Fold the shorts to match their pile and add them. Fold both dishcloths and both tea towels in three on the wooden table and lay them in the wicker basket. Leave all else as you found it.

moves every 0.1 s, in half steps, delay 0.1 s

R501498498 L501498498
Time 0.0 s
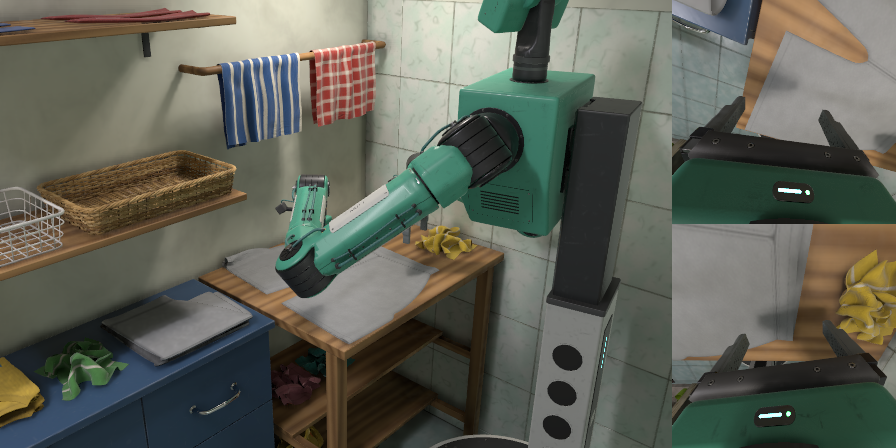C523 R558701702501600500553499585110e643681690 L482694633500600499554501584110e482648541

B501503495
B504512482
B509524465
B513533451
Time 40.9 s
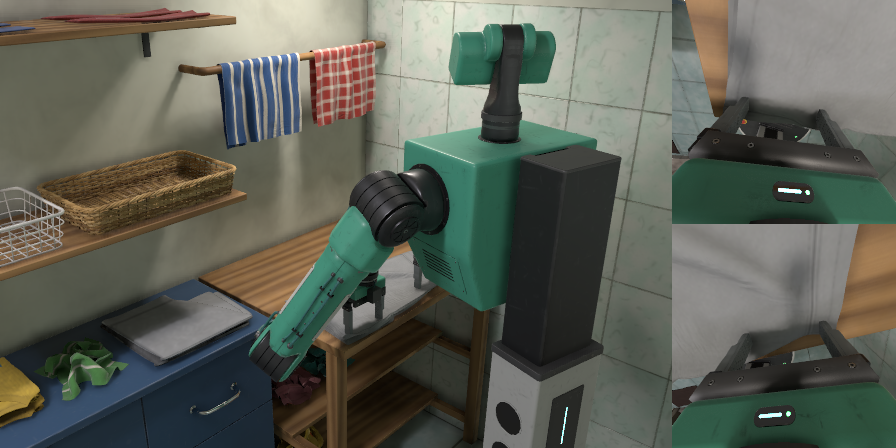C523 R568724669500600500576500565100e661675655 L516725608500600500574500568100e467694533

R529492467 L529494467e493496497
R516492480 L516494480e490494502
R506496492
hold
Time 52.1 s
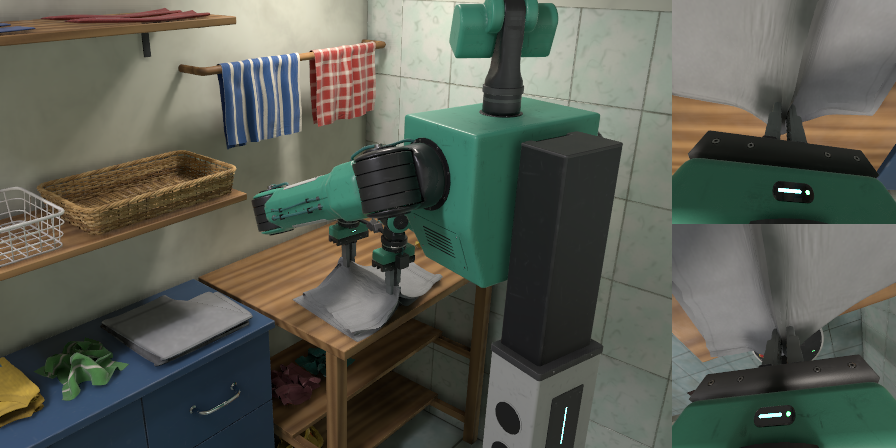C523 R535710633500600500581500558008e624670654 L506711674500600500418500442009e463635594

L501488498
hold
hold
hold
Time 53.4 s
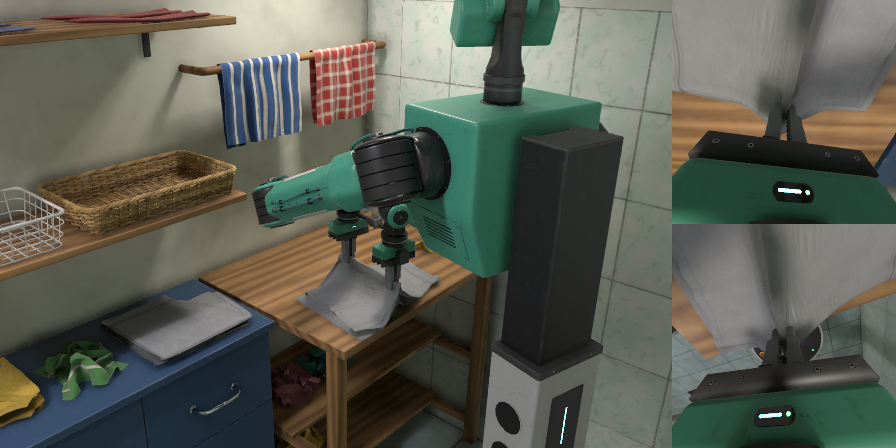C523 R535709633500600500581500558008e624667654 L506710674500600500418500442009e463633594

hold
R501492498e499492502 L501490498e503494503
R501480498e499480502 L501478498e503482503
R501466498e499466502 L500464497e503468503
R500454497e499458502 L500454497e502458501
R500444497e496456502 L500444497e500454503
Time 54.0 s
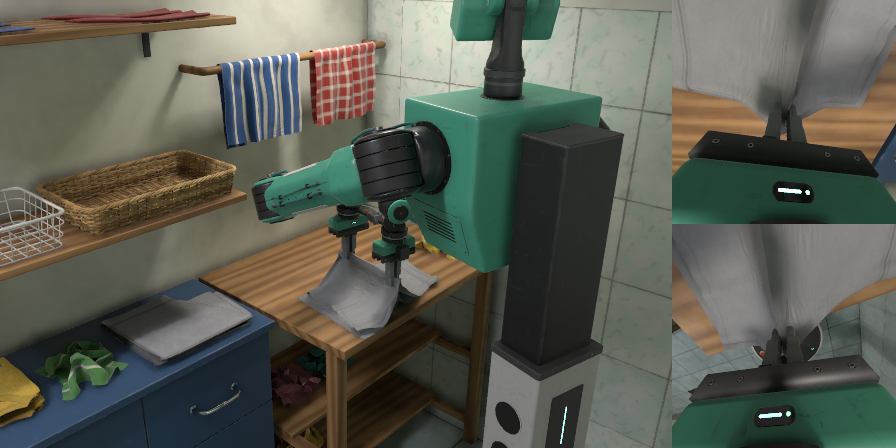C523 R535704633500600500581500558008e624661654 L506704674500600500418500442009e463627594

R500448497e499458502 L501450498e500456503
R501458498e499458502 L501456498e503460503
R501462498e500458500 L501460498e503462503
R501456498e499458502 L501456498e503460503
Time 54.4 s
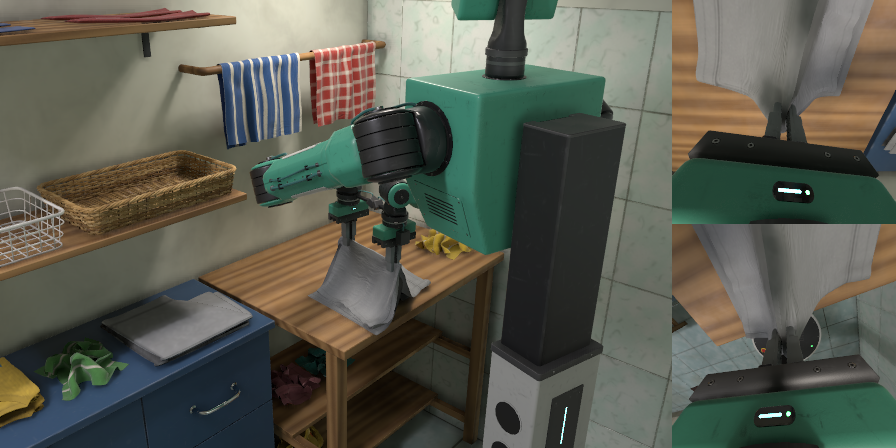C523 R535694633500600500581500558008e624651654 L506694674500600500418500442009e463617594

R500456497e499460502 L500456497e503460503
R500460497e500460500 L500458497e503462503
R501460498e500460500 L500458497e503460503
R501458498e500458500 L501458498e503460503
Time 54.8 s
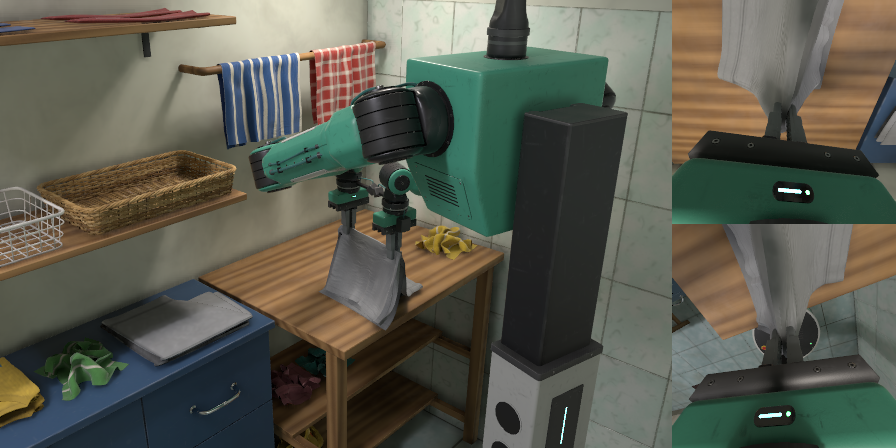C523 R535685633500600500581500558008e624643654 L505685674500600500418500442009e463608594

R501460498e500458500 L501458498e503460503
R501468496e500460500 L501466498e506464502
R501480496e501472498 L500480497e506476502
hold
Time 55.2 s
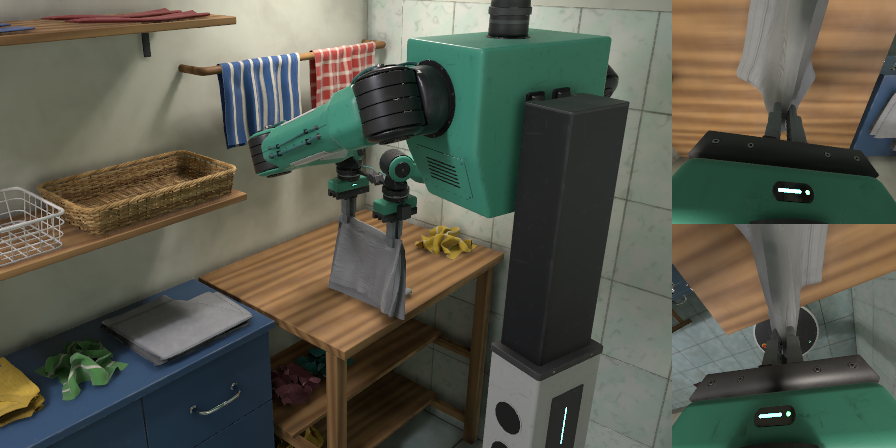C523 R535677633500600500581500558008e624635654 L506677675500600500418500442009e463601594

hold
hold
hold
hold
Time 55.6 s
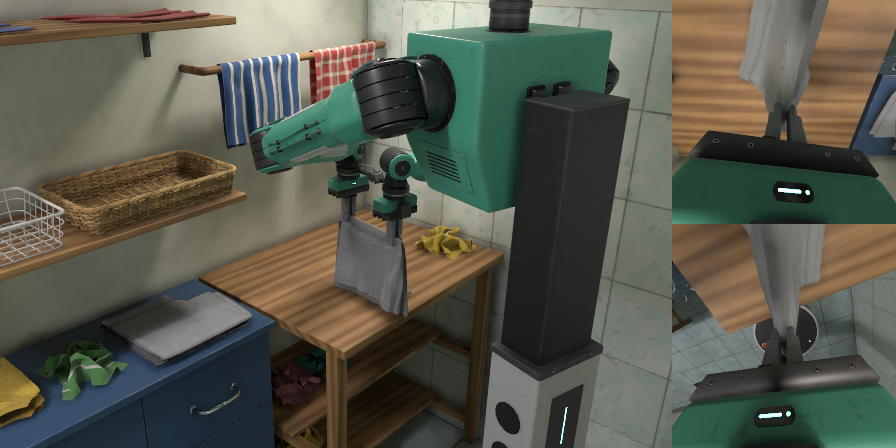C523 R535677633500600500581500558008e624635654 L505677674500600500418500442009e463601594

hold
hold
hold
hold
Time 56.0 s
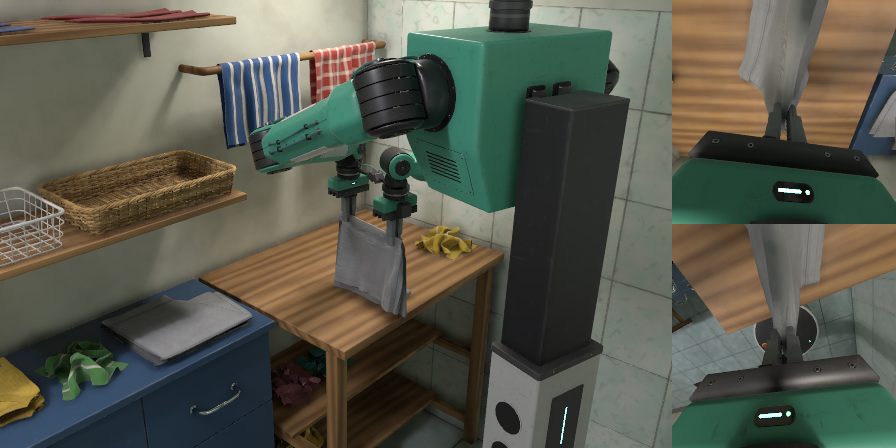C523 R535677633500600500581500558008e624635654 L506677674500600500418500442009e463601594

hold
hold
hold
R504462501500490500500 L490460490500490500500
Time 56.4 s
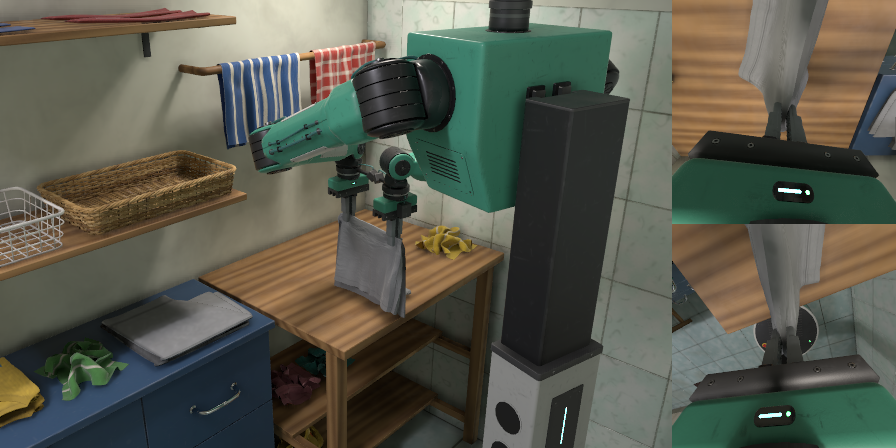C523 R535677633500600500581500558008e624635654 L505677674500600500418500442009e463601594

R509430505500480500500 L479428481500478500500
R509428508500476500500e495456545 L475426477500474500500
R511446506500474500500e497446552 L476444476500474500500
R511468512501472498500e500456541 L479466475501472498500
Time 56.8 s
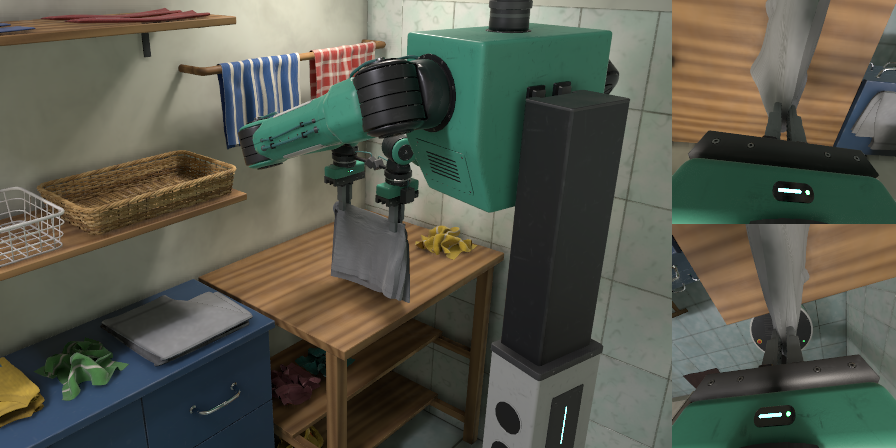C523 R537665635500600500572500570008e623626662 L501665671500600500428500430009e455596590

R511486512501472498500 L480484474503472500500
R510492513504472498500 L481490472503472500500
R509492515504470498500 L483490471504470498500
R508492519504470498500 L482494468504470498500
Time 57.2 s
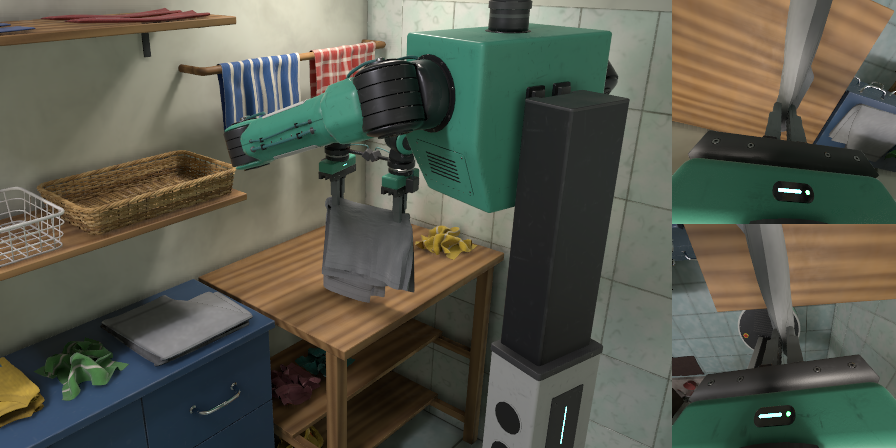C523 R539662638501600502555498583008e625621667 L497661666500600503445502416009e449596583

R506494521504472498500 L482494468504472498500
R506494521504472498500 L484494469503472497500
R505494522504470498500 L485494470503470497500
R505496522504470498500 L488496470503470500500
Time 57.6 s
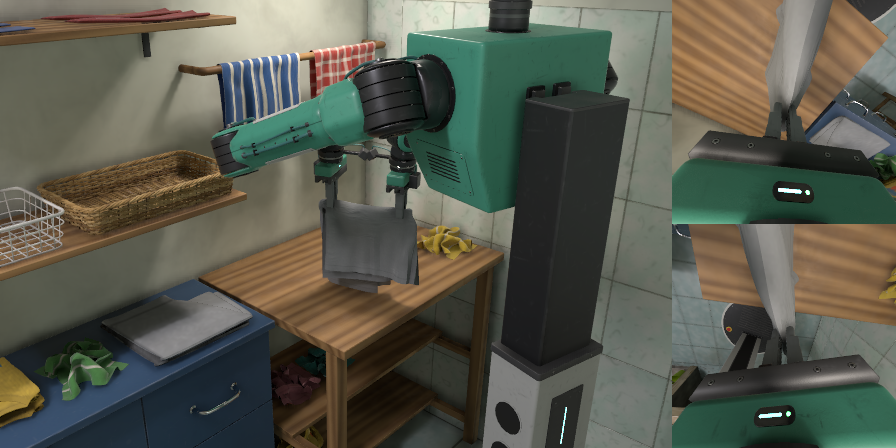C523 R540661643501600505535495593008e626617670 L493661659501600506465506407008e444598576

R505496522504472498500 L491496470503472500500
R505496522504472498500 L493496471504472498500
R502496523504470501500 L491496472504470498500e486502476
R499496520504470501500 L493496477503470500500
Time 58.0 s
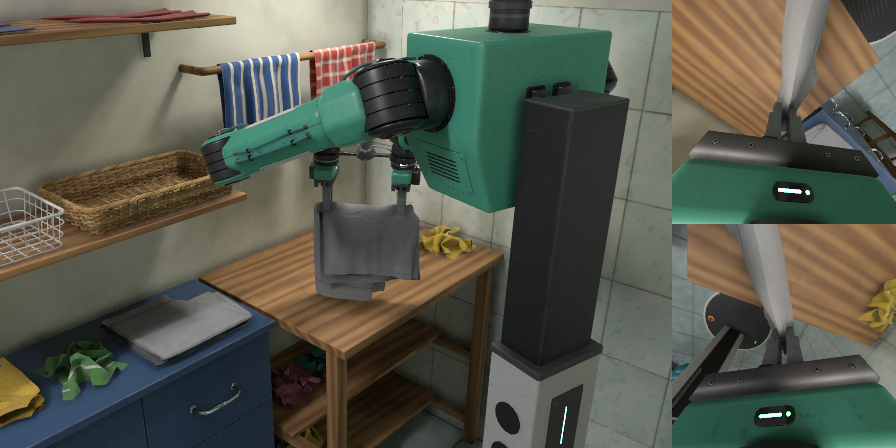C523 R541660648501600508514492599008e628612673 L491660653501600509487509401008e441599569

R501496518506472499500 L496496479504472498500
R499496517512476502500 L501498480510476500500
R499498514517480504500 L498498480519478505500
R499498514522480505500 L499498482522480508500
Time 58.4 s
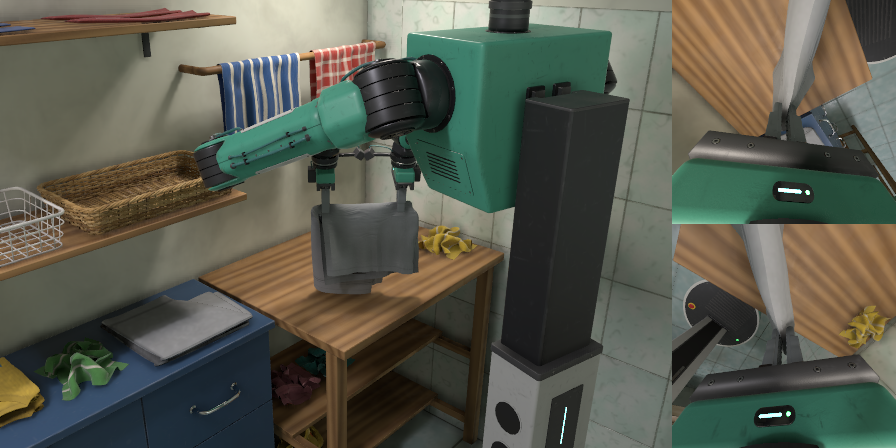C523 R540660653498599515494485599008e629609675 L490660649498599515507515401008e438601563

R497496516522480508500 L499498482521482506500
R496498517522482508500 L501496483521482506500
R498498519522482508500 L501498483521480506500
R496498517522482508500 L503498484522480508500
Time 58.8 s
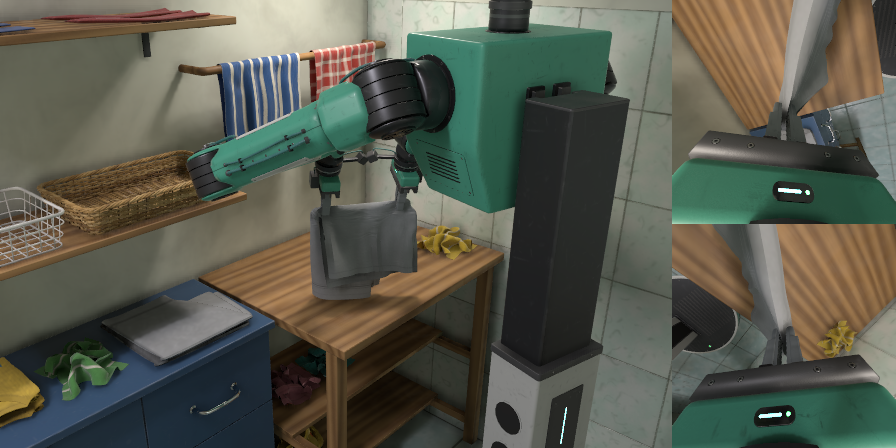C523 R539660657490595530481469593007e631607676 L489660645490595530520532407008e437604556

R495498516521482506500 L504498483522482508500
R492498517522480505500e508500499 L504498483522482508500
R492498517523480506500e511500499 L504498485521480506500
R495498516522482508500e512494502 L506498487521480506500
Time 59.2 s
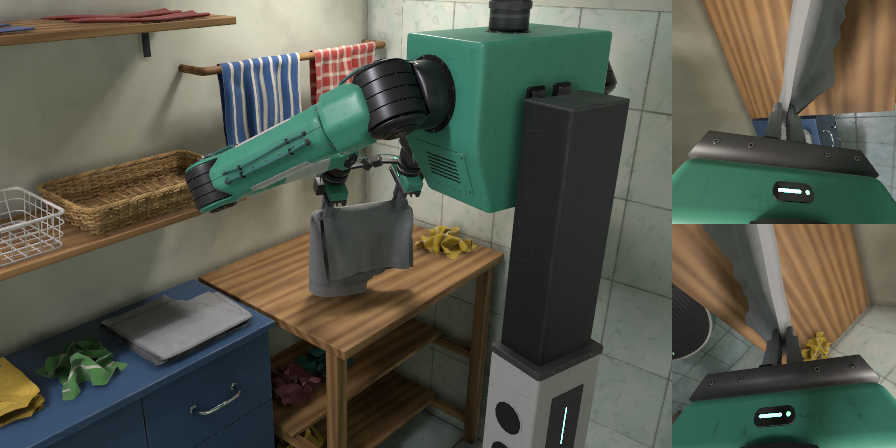C523 R538660661480588543469453583007e633607676 L490660642480588543530548417008e437609551

R492498517521482506500 L507498485522482508500
R490496515521482506500 L508498486522482508500
R490496515521482506500 L509498489521482506500
R494498508513488506500 L506498492512488504500
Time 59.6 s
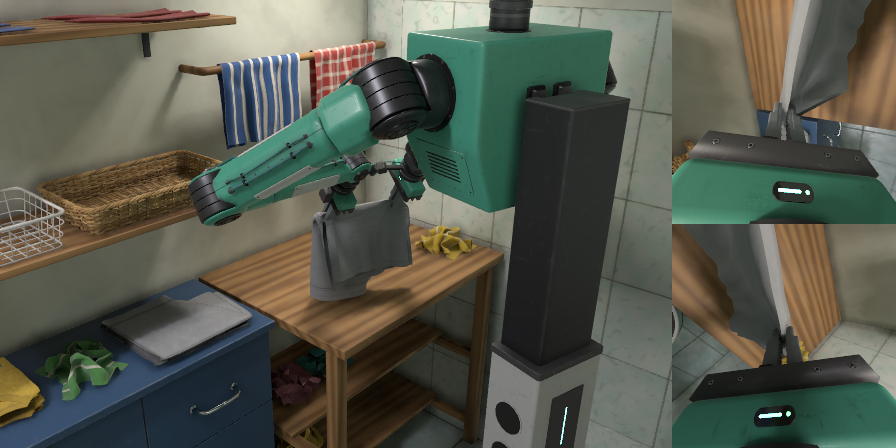C523 R535660665469579552461439569007e635605676 L491660640469579553539562431008e440614548

hold
hold
hold
hold
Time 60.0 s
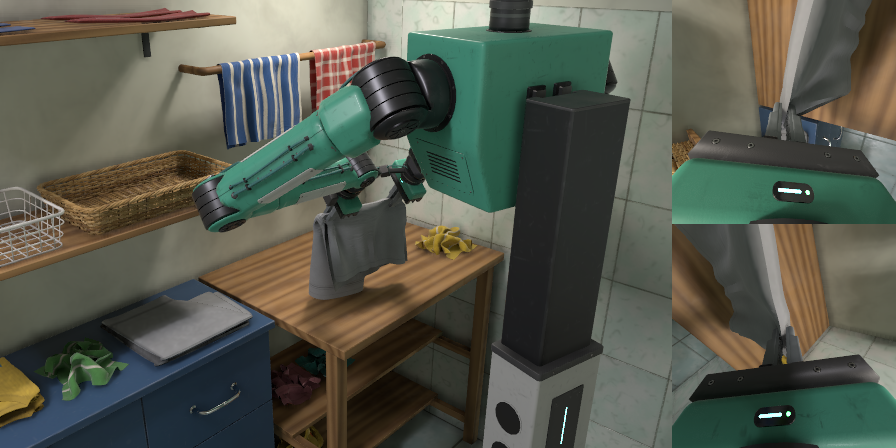C523 R535660666466577554460436566007e636605676 L492660639466577555540564435007e441615548

hold
hold
B500502501
B499510505
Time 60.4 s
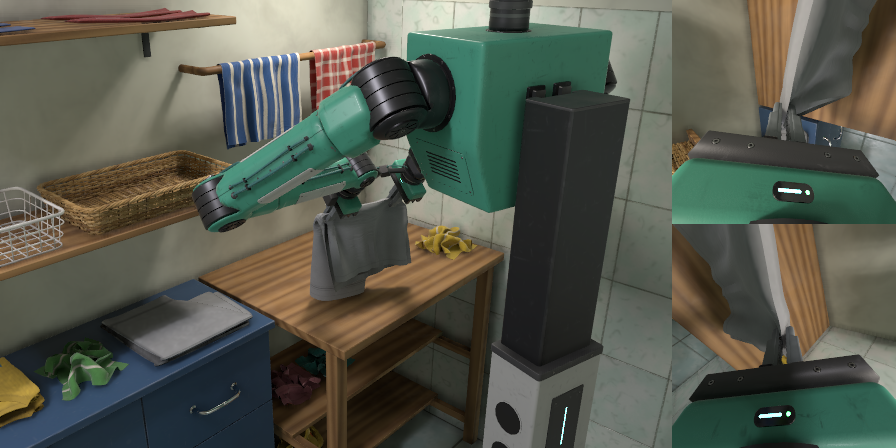C523 R535660666466577554460436566007e635605676 L492660639466577555540564435007e441615548

B499521510
R495496493 B498532515
B497542520
B496551524
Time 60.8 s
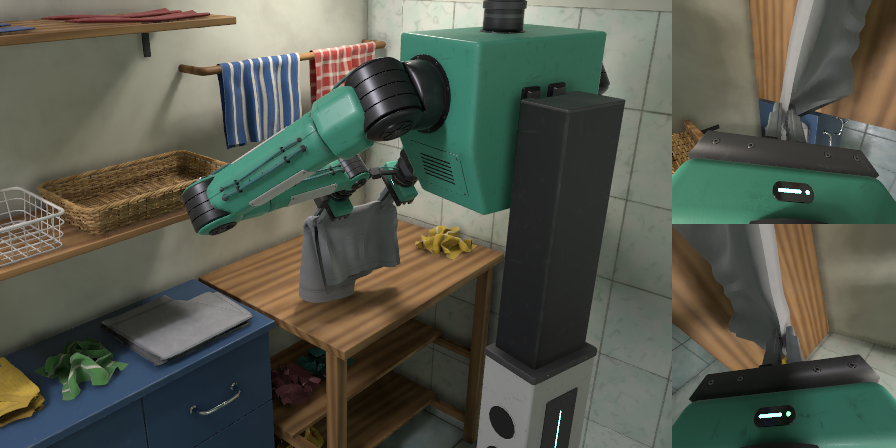C523 R522660658464577553458436564007e618605671 L480660630464577553542564436007e430615533

R499496494 L499496494503500500500 B496557527
B495561529
B494563531
B494564531
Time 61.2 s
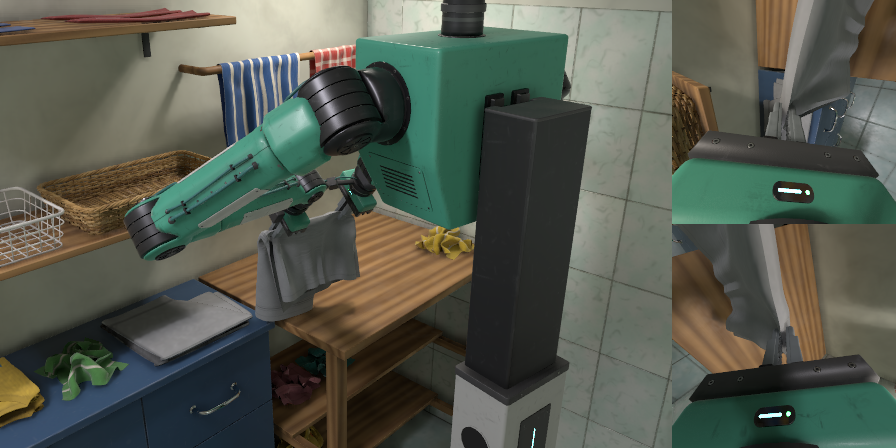C523 R491660637460577550453436560007e586605657 L452660605460576551548565440007e410615504

B495562530
B496558528
B496552526
B496545522
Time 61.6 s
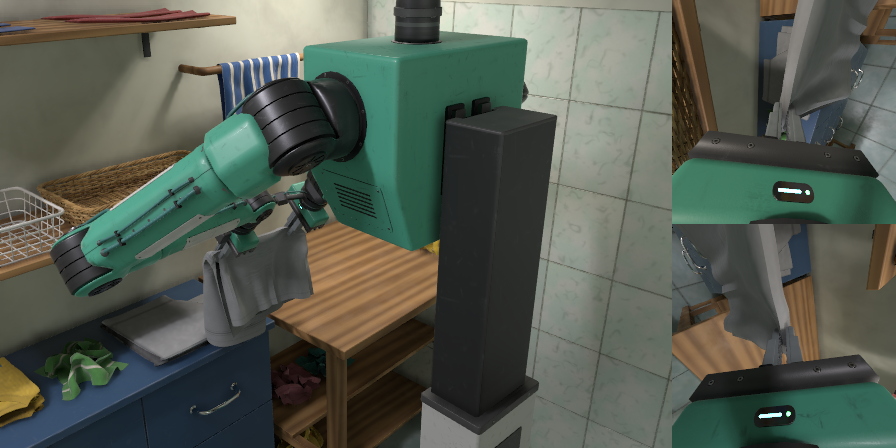C523 R461660611456577546447436556007e555605642 L425660576456576547553565445007e393615473

B497535517
B498524512
L507498503 B499513506
R506500505500500500500
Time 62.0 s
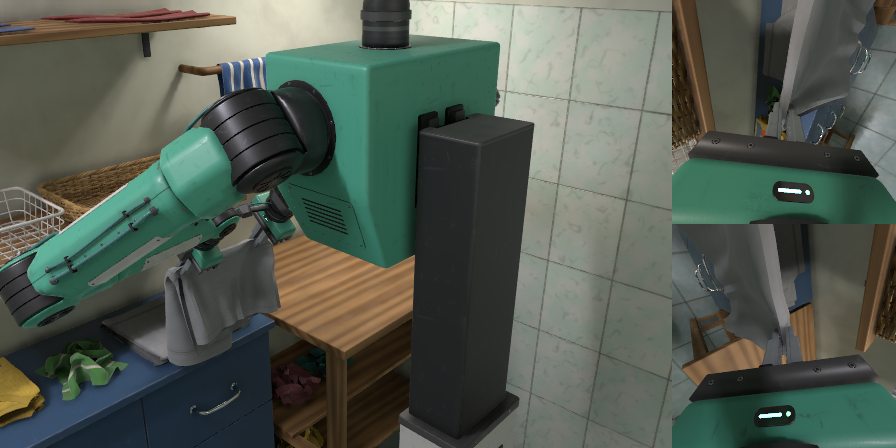C523 R447660597454577544445436553007e542605634 L412660560454576545555565448007e387615460

hold
hold
hold
hold
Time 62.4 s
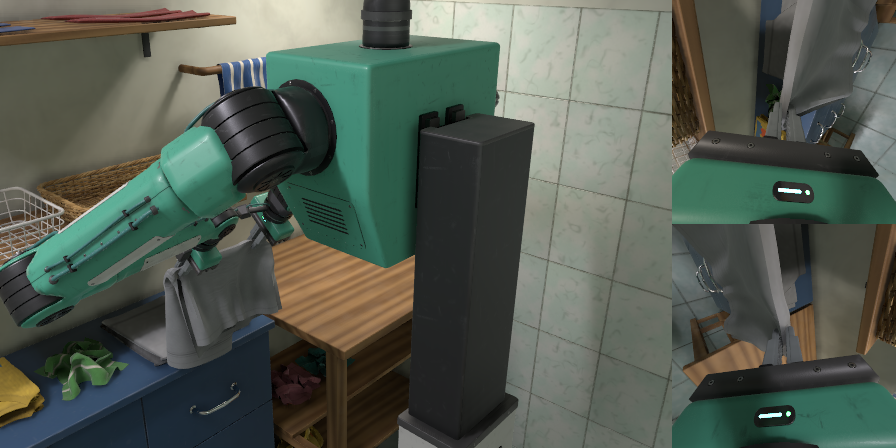C523 R448660598454577544445436554007e542605634 L413660561453576545555565447007e387615459

hold
hold
hold
hold
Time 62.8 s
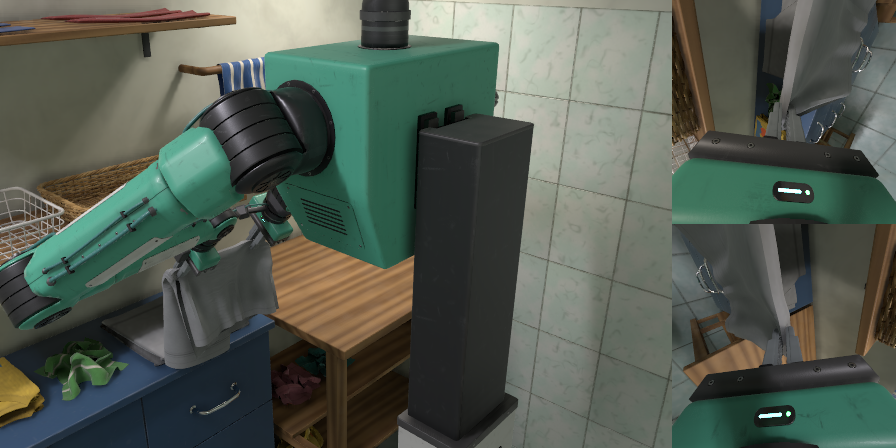C523 R447660598454577544445436553007e542605634 L412660561453576545555565447007e387615459

hold
hold
hold
hold
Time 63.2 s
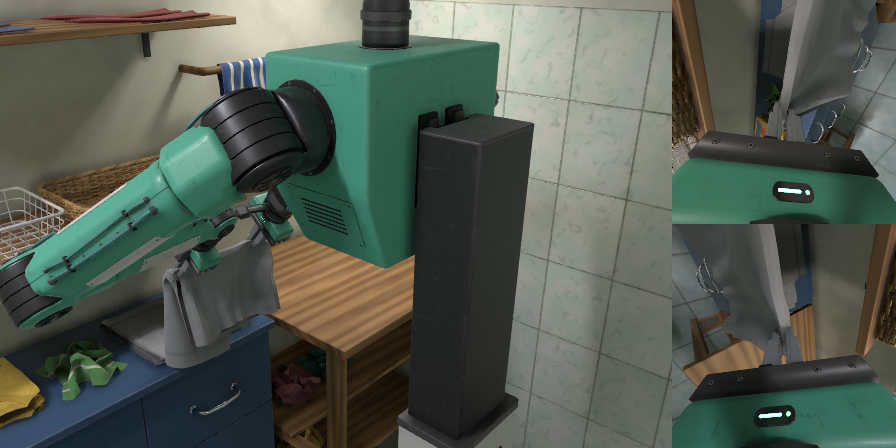C523 R447660598454577544445436553007e542605634 L412660561453576545555565447007e387615459

hold
hold
hold
hold
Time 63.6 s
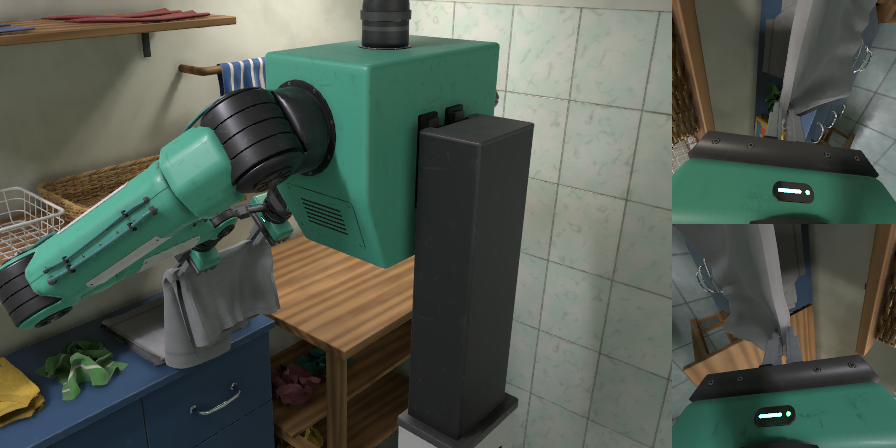C523 R447660598454577544445436553007e542605634 L412660561453576545555565447007e387615459

hold
hold
hold
hold
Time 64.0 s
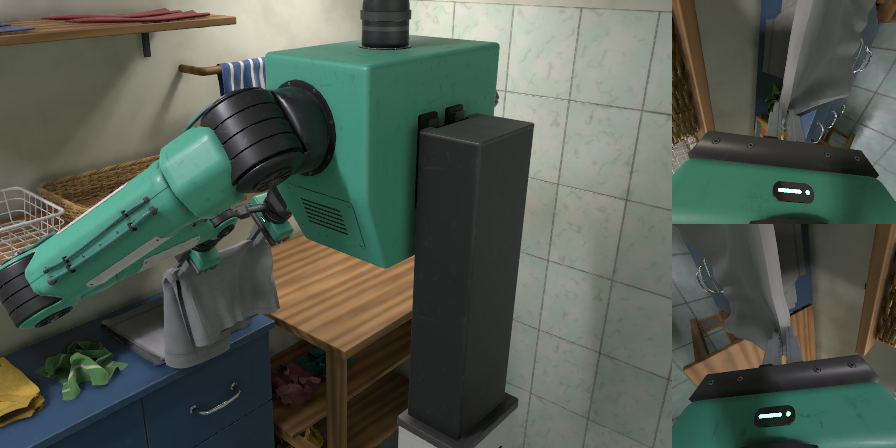C523 R447660598454577544445436553007e542605634 L412660561453576545555565447007e387615459

hold
hold
hold
hold
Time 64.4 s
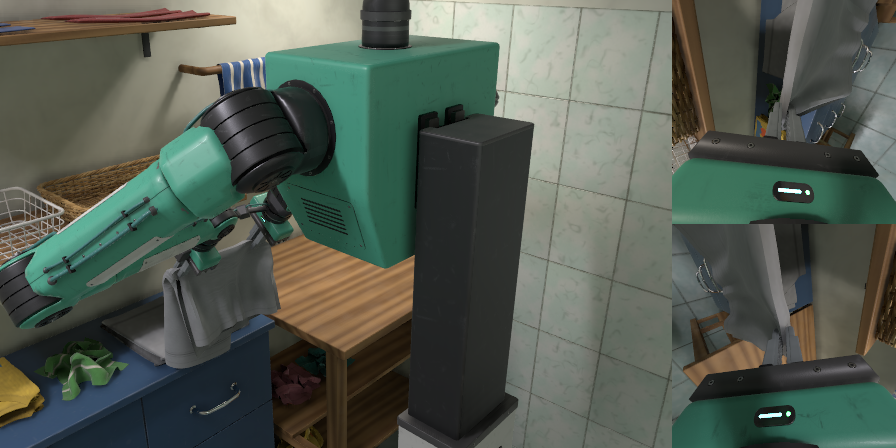C523 R447660598454577544445436553007e542605634 L412660561453576545555565447007e387615459

hold
hold
hold
hold
hold
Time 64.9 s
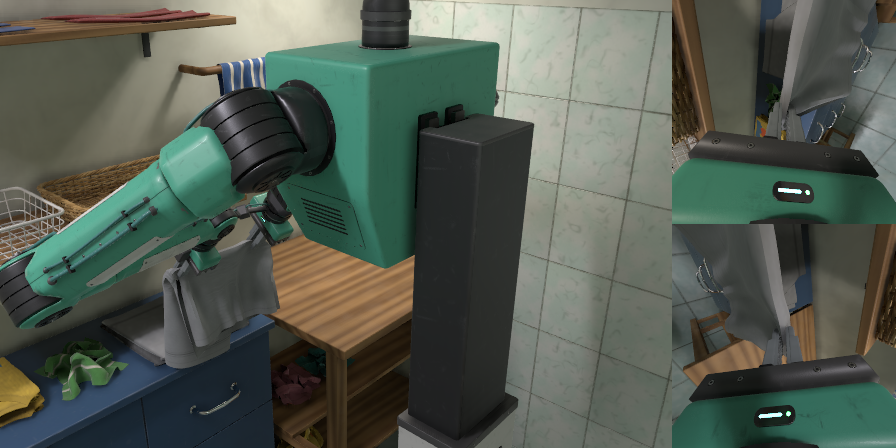C523 R447660598454577544445436553007e542605634 L412660561453576545555565447007e387615459

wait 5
R500498500510500510500 L500500500508500509500
R499500502518500519500 L499500502518500519500
R499500502521500522500 L499500502521500522500
R499498502521500522500 L499498502521498522500
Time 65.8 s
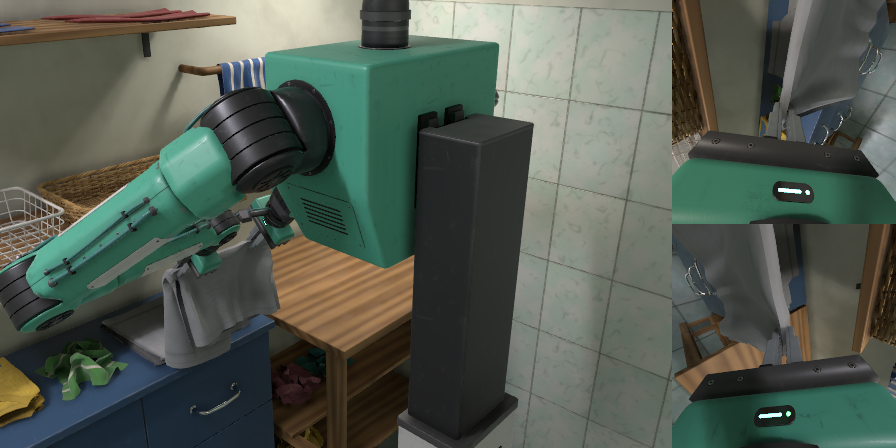C523 R447661598447568550451427548007e543609632 L412661561447568551549573453007e388618458

R497498503521500522500 L499498502521498522500
R497500503521500522500 L497500503521500522500
R497500503521500522500e500516490 L496500502521500522500
R499500502521500522500 L497500500521500522500
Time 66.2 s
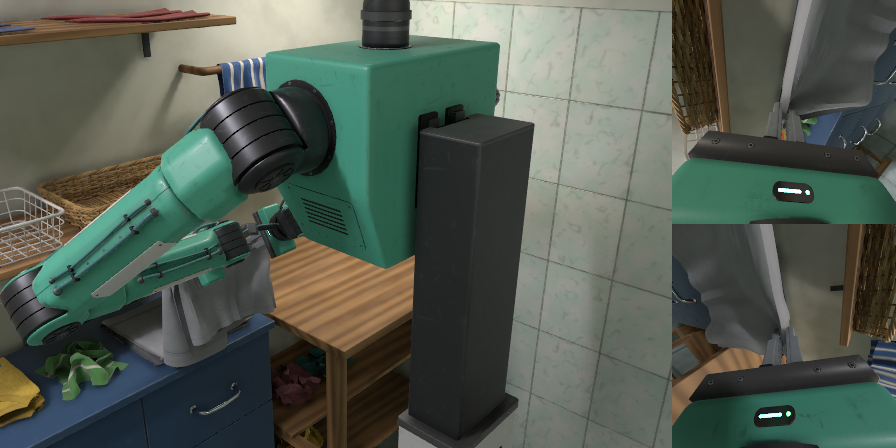C523 R446661599437550560464414535007e544613630 L411661562437550560537587466007e391622456

R499498502521500522500 L499500502520500524500
R499500502521500522500 L499500502520500524500e510512503
R497500503521500522500 L497498503521500522500
R497498503521500522500 L497498503521500522500
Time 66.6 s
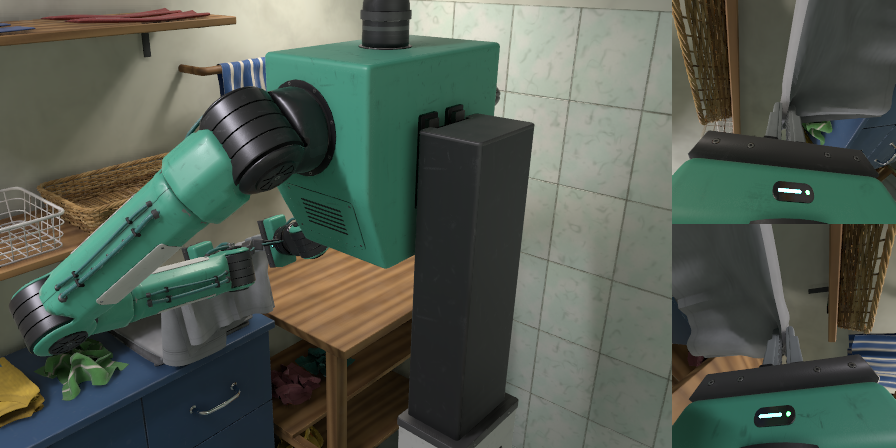C523 R445661600431530566479404520007e544617627 L410661563431529566521596480007e394625455

R499500502521500522500e490516487 L499500502521500522500
R499500502521500522500 L497500503521500522500
R497498503522500523500 L497500503521498522500
R499500504519500521500 L499500502519498521500
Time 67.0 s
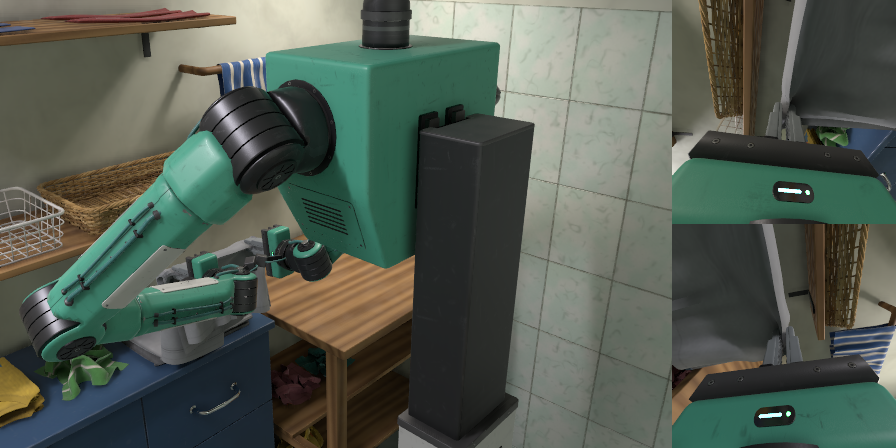C523 R444661601428507569495400505007e543621624 L409661564428507569505600495007e397628457

R502500501511500512500 L500498500513500513500
R501498498503500505500
hold
hold
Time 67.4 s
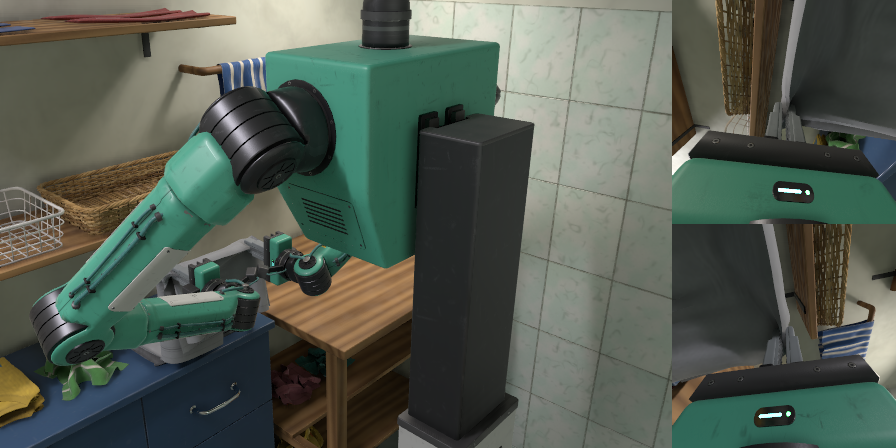C523 R444662601427496569503400498007e542622622 L409662564427497569498600503007e398630457

hold
R503496500
L501496498
R501496498e493502505 Le493502505
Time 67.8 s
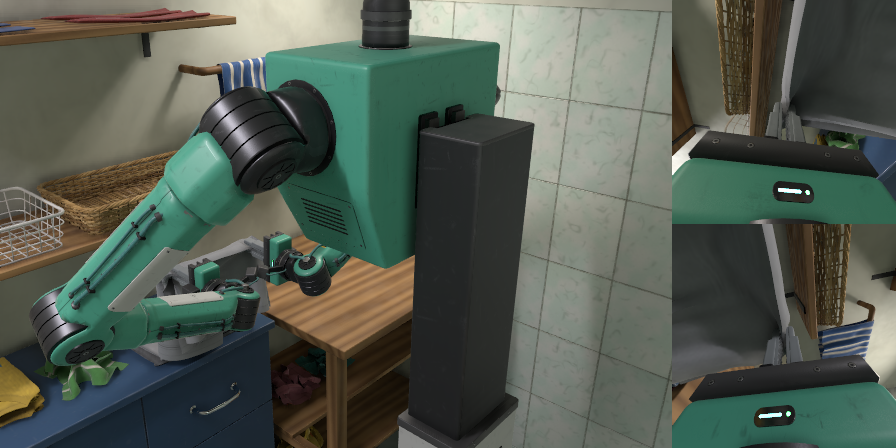C523 R444662601427497569503400498007e542622623 L409662564427497569498600503007e398629457

Re494506508 Le491508505
Re499512507 Le492512501
Re502514507 L501496498e493514499
Re501516508 Le493518499
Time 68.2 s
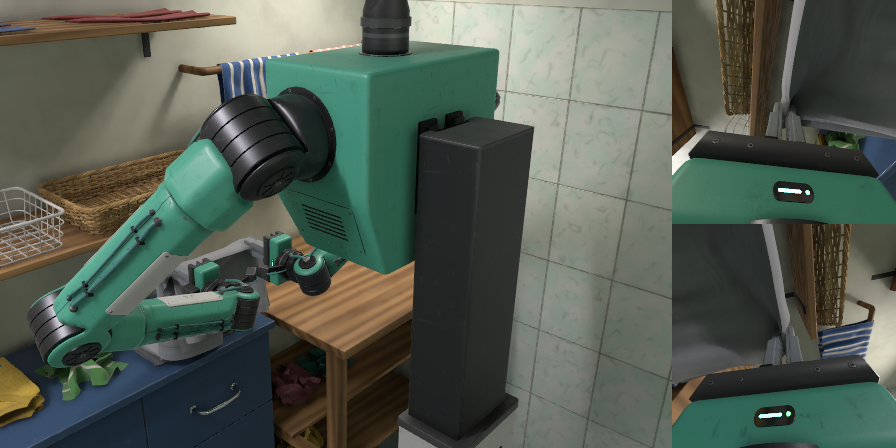C523 R444662601427497569503400498007e542624624 L409662564427497569498600502007e396632457

Re500518510 Le491522498
Re500520510 Le490524500
Re501522511 Le490524500
R503496500e501524511 L501496498500500503500e490526500
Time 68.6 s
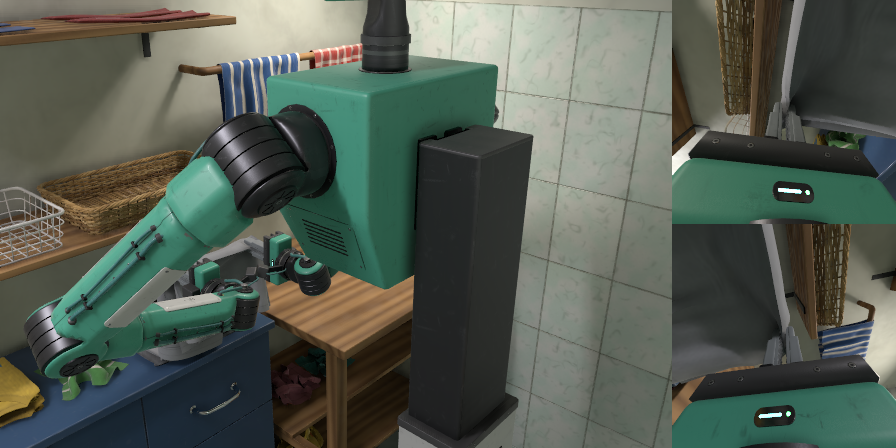C523 R444661601427497569503400498007e542629626 L409661564427497569498600503007e394637457

Re501524511 Le488528498
R501496498502500501500e500524510 L503496497502500501500e489528501
Re500526510 Le489528501
Re500526510 Le489528501
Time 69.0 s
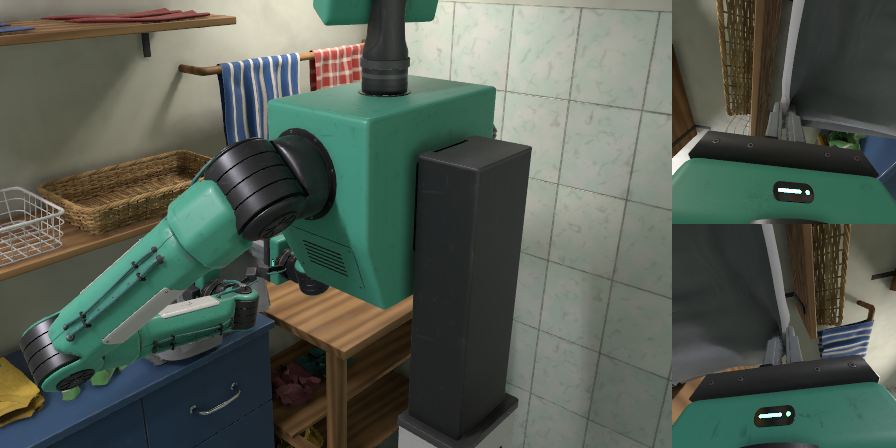C523 R444661601427496569503400498007e543634629 L409661564427496569497600503007e392643457

Re500524510 Le490528502
Re498524509 Le490528502
Re498524509 Le490528502
R503496497e498524509 Le490528502
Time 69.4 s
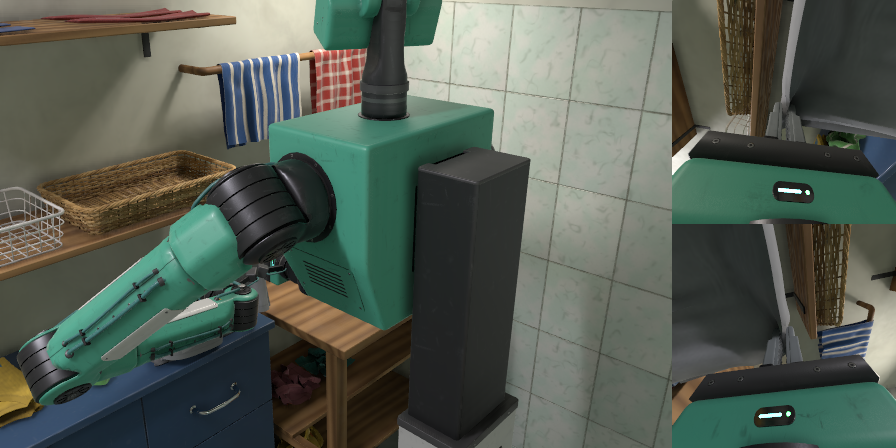C523 R444661601427497569503400498007e543640631 L409661564427496569497600502007e390649457

Re498524509 Le492528504
Re498524509 Le491528505
R501498498e495524509 Le491528505
Re497522507 Le491526505
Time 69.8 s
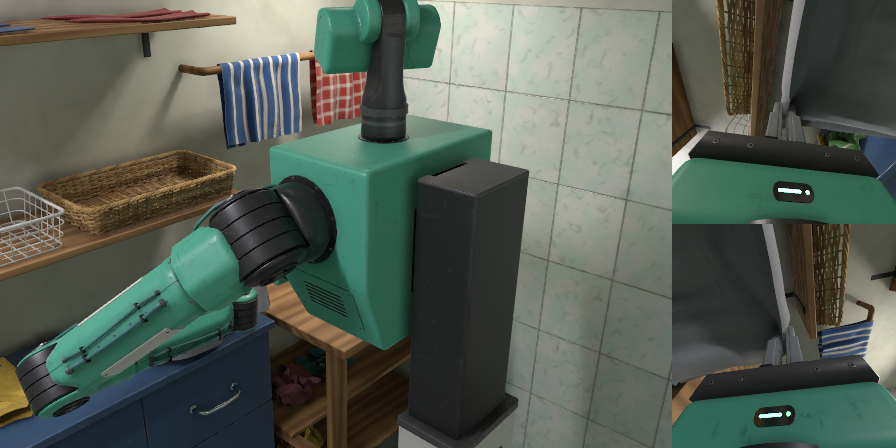C523 R444661601427497569503400498007e542645633 L409661564427496569497600503007e388656458

Re498518506 L501498498e493520505
R503498500e499514504 Le495516503
Re499510504 Le496512505
hold
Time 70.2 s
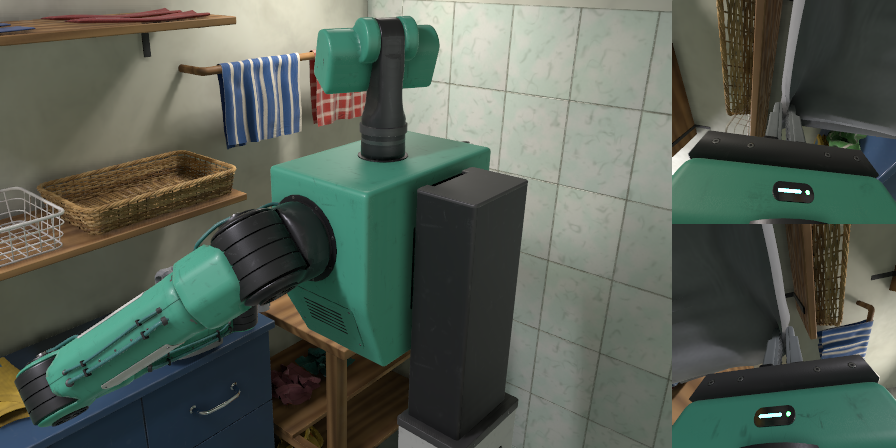C523 R444661601427496569503400498007e542649634 L409661564427496569497600503007e387660458

R501500498e499506502 Le499506502
hold
hold
hold
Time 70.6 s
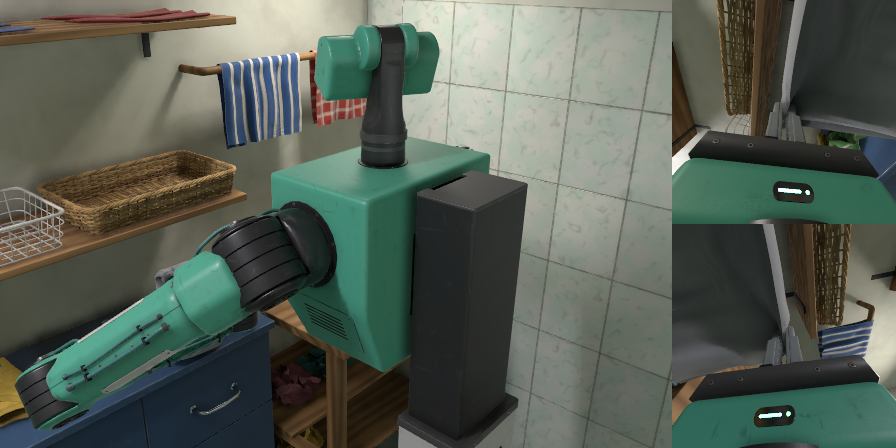C523 R444662601428496569503400498007e542649634 L409661564427496569497600503007e387660459

hold
hold
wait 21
R478500521502500501500 L478502521502500501500
R453504542503500503500 L455506543503500503500
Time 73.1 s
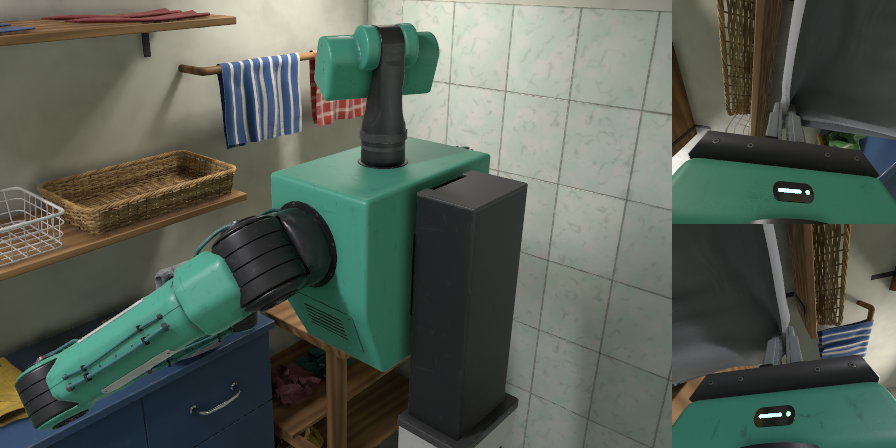C523 R444662602427496569503400498007e542649634 L409662565428496569497600503007e386660459

R443506552505500504500e485484506 L446506551502500504500e491484518
R444504550e482482506 L445504548502500504500e489482520
R448502548503500503500e482486503 L447504547505500504500e492486522
R449500547505500504500e482490501 L449502547
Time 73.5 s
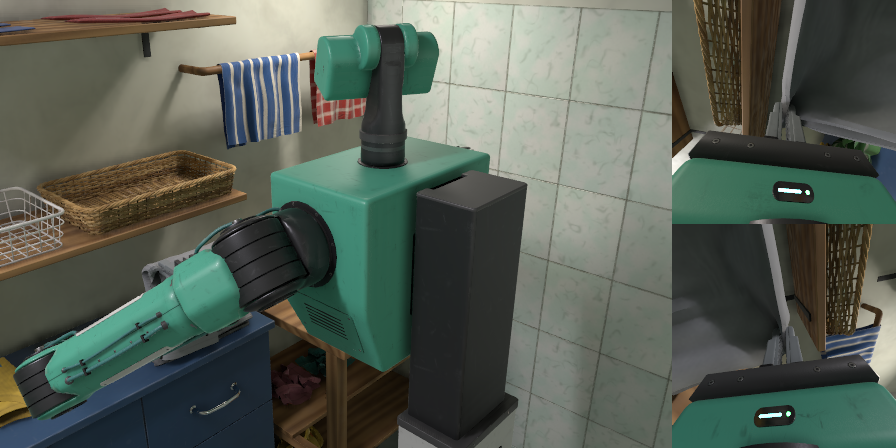C523 R431663613428493569505400495007e538646635 L396664576427493568495600505007e385657463

R448502548e480490499 L448500548502500501500
R447502550e477488500 L447500550502500501500
R446500551e474488500 L446502551
R444500550e471490497 L444500550
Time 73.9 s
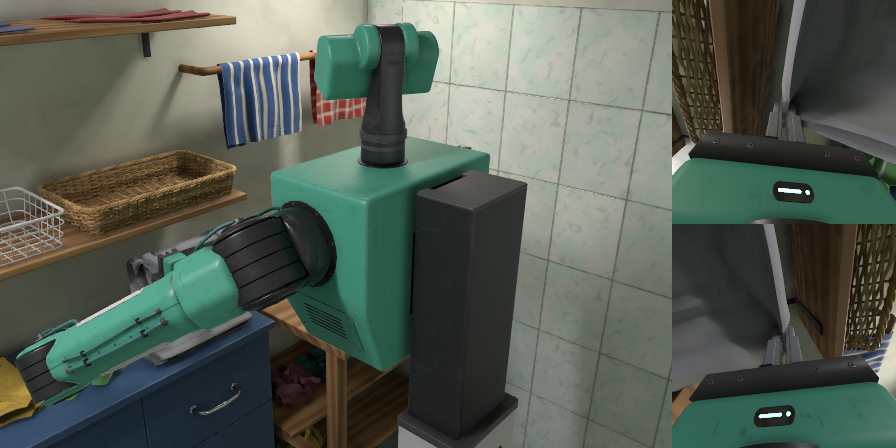C523 R419664625428491569506400493007e533644635 L384665588427491568494600506007e384654469

R445500548500500503500e471494495 L447500550500500503500
R447498550e469492493 L447498550
R448498548e469492493 L448498548
R451500545e468492492 L451498545
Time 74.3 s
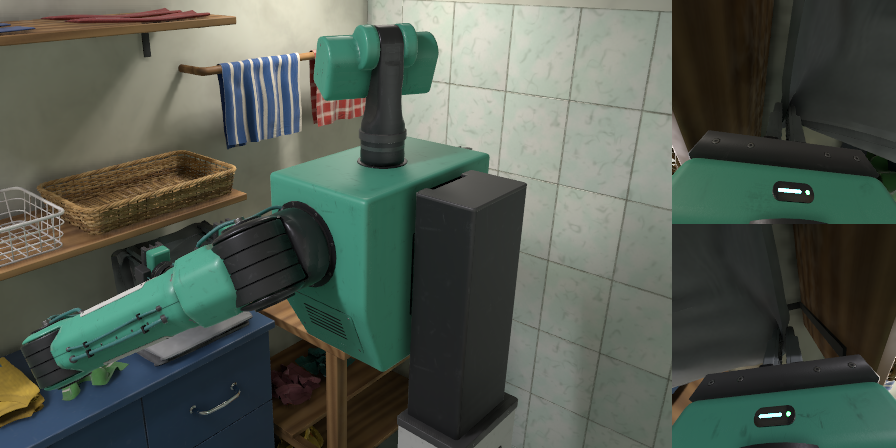C523 R407665636428490569507401493007e527642634 L372665600427490568492600506007e384652476

R455500540 L456498542
R459496539502500501500 L459498539502500501500
R462496534 L462498534
R465496534 L464496532
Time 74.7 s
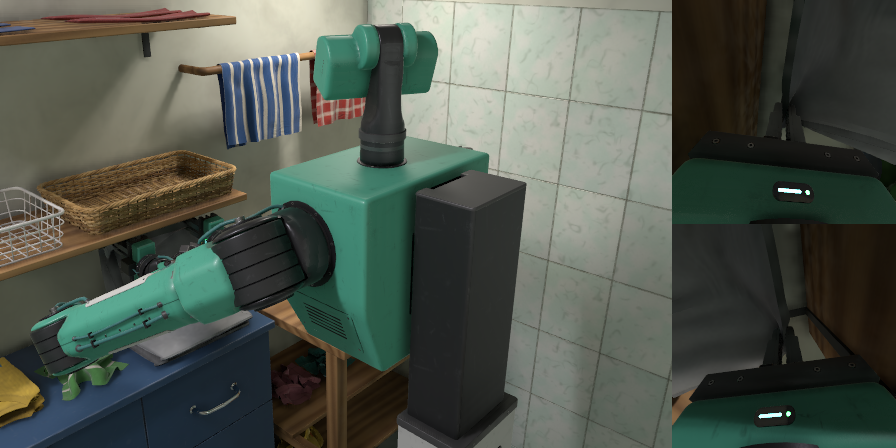C523 R396665646428489569508401493007e520641632 L362666609427489568492599507007e385651483

R468496530e469492490 L468496530
R469496529 L469496529
R470496527 L470496527e506488531
R473496524 L473496524
